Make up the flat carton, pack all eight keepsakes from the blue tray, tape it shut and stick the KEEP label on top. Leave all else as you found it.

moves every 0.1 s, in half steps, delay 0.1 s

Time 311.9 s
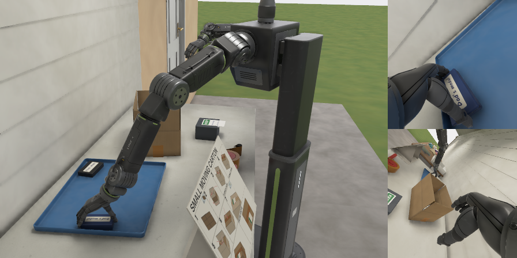C523 R501600713468593480454467418070t513498604i517580605m504581605r490582602l477582589e591562714 L425682477501600500600499501080t515518600i518408602m503409605r489410602l476414587e484578497

L499410506501502502500
L498394528501506502500t494473505
L493388559501512502500
L492396582501514502500
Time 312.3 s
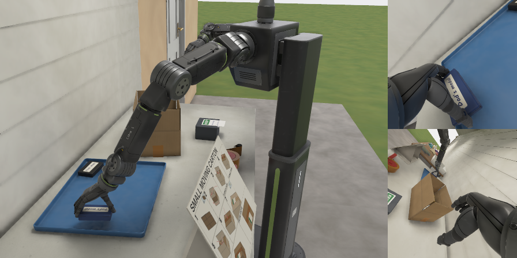C523 R501600713468593480454467418070t513498604i517580605m504581605r490582602l477582589e591562714 L425671477500600499600500500080t515518600i518409602m503409605r489410602l476414587e487567492

L492412587501514502500t494474505i500520504
Re497500500 L495426585501514502500e498428504
L496430587501514502500t494475504m501518501r501511503
Re497492500 L496424604500518503500e449398549
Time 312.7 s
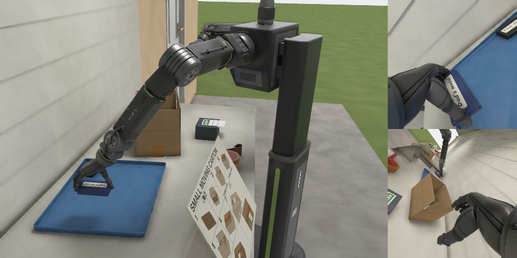C523 R501600713468593480454467418070t513498604i517580605m504581605r490582602l477582589e591562714 L422654490500600500600500492080t514518600i518409602m503409605r490410602l476414587e493553487

L498424630498522504500t494476504r501509502e439392566
L502426646495526504500r501511502e429384583
L507438667494532502500e427396597
L513448675494536499500e439418593
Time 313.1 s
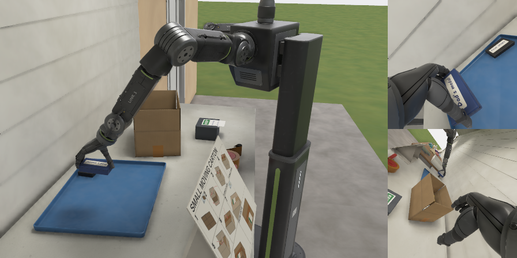C523 R501600712468593481454467418070t513498604i517580605m504581605r490582602l477582589e591561714 L421642508498600501598502480080t513518600i518409602m504409605r490409602l476414587e485536498

L517452663499536498500e457436580
L518450655502536499500e466444576
L519448649502536499500e471446583
L519448649502538499500e473450586
